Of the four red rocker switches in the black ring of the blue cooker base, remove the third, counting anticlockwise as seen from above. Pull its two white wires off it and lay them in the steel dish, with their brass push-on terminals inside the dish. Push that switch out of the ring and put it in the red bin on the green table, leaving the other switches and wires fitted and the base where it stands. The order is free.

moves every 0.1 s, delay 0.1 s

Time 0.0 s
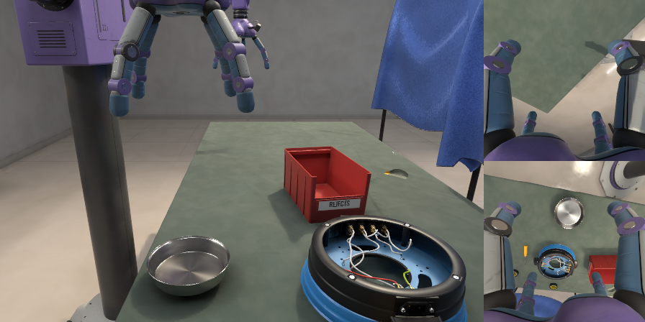C519 R478516372500600500559500580195t500390679i609500679m500609679r391500679 L499516612500600500487500401196t500610679i610500679m500390679r390500679

hold
Ri503500499r497500499
Ri513500494r487500494
Ri523500489r477500489
Ri526500486r474500486
Ri522500486r478500486
Ri516500488r484500488
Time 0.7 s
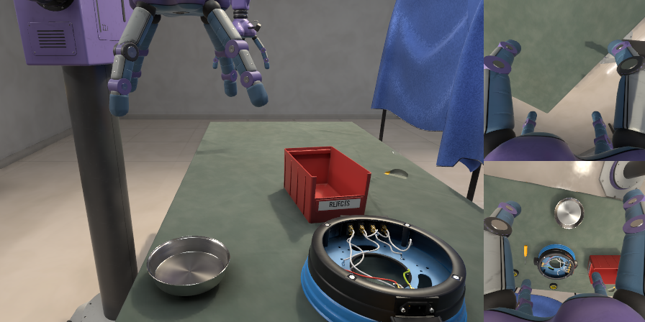C519 R478516372500600500559500581195t500390679i633500667m500609679r367500667 L499516612500600500487500401196t500610679i610500679m500390679r390500679

hold
hold
R501501500t500501500m500499500
R509505498502497496500t500512500m500488500
R517509496504495492500
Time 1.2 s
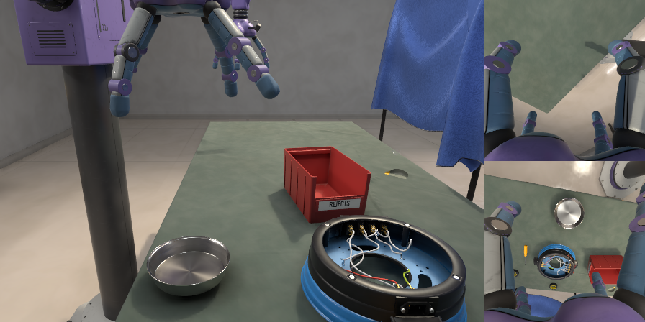C519 R478517372501600500559499581195t500391679i645500658m500609679r355500658 L499516612500600500487500401196t500610679i610500679m500390679r390500679

R523512493505494490500t500511500m500489500
R527512492505493488500t500507499m500490499
R529513494505493485500t500505500m500489500
R528513495505493484500t500505500m500489500
R527513495504494484500t500506500m500488500
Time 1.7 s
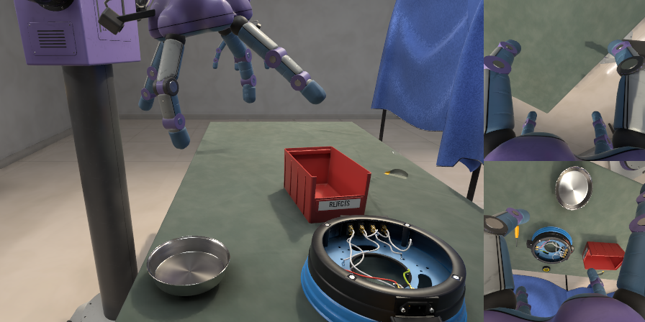C519 R492523370521597511546480587162t500407679i646500658m500589679r354500658 L499516612500600500487500401196t500610679i610500679m500390679r390500679

R527512495503495483500t500508500m500489500
R526512497504496483500t500508500m500489500
R524512499504496482500t500508500m500488500
R523512500504497481500t500508500m500488500
R522511499503498480500t500508500m500488500
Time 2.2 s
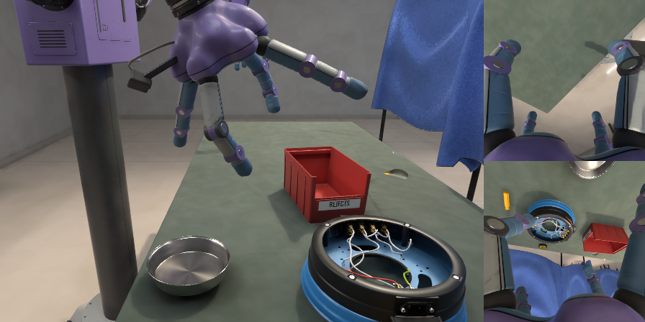C519 R506529368547586520529463588135t500418679i646500658m500573679r354500658 L499516612500600500487500401196t500610679i610500679m500390679r390500679

R520510498502500481500t500508500m500488500
R518509499502501481500t500508500m500488500
R516508500502503481500t500510500m500488500
R514508500502505481500t500511500m500488500
R512507500502506482500t500512500m500487500
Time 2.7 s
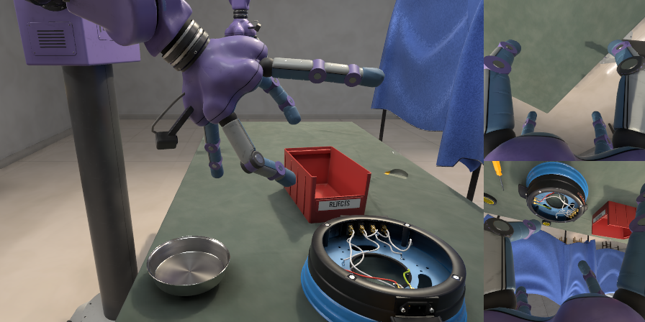C519 R517533368573565522516453587104t500432679i646500658m500555679r354500658 L499516612500600500487500401196t500610679i610500679m500390679r390500679

R510506500502507483500t500512500m500487500
R508503501501506486500t500512500m500494500
R505503501501506490500t500512500m500495500
R502503499500506493500t500512500
R501503499500505494500t500502499m500497499
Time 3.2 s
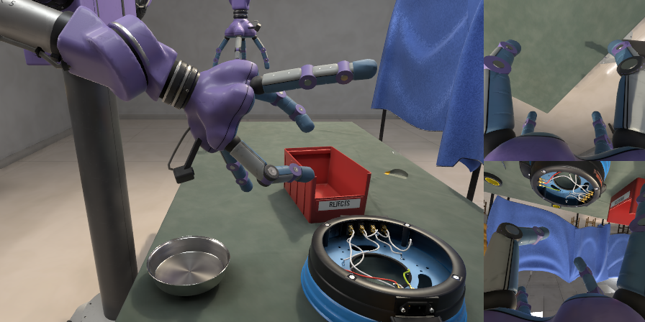C519 R521535367588545514514447584072t500450679i646500658m500542679r354500658 L499516612500600500487500401196t500610679i610500679m500390679r390500679

R501503499501506493500t500506498i497500502m500488496r503500502
R502503499501510491500t500502500i500500499m500499500r500500499
R503504500501513489500t500509498i498500502m500490497r502500502
R503504500502515489500t500514495i495500504m500484493r505500504
R504505501502516491500t500502501i502500499m500505501r498500499
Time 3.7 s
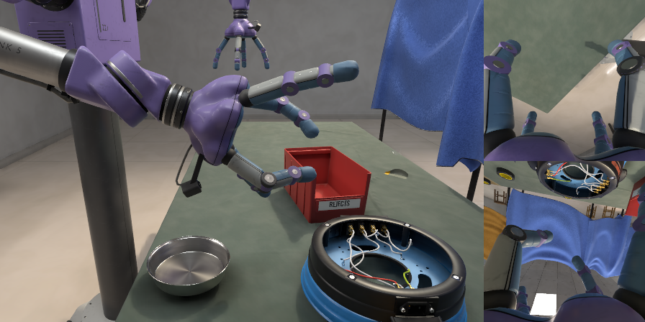C519 R523536366595530499519444581055t500459677i645500658m500534677r355500658 L499516612500600500487500401196t500610679i610500679m500390679r390500679

R506506502503517494500
R507505504503516496500
R509505505504514499500i501500499r499500499
R511505506504513500500
R515505506505512502500
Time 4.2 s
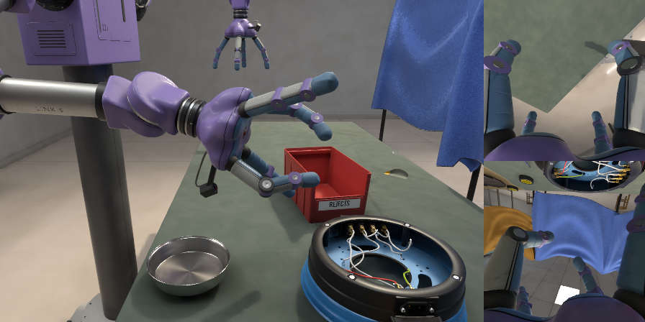C519 R526538366594524476534438571061t500460679i646500658m500540678r354500658 L499516612500600500487500401196t500610679i610500679m500390679r390500679

R519506507505510504500
R522507509505508506500i502500498r498500498
R525508511505507508500
R529509512505505510500
R533511512505503512500
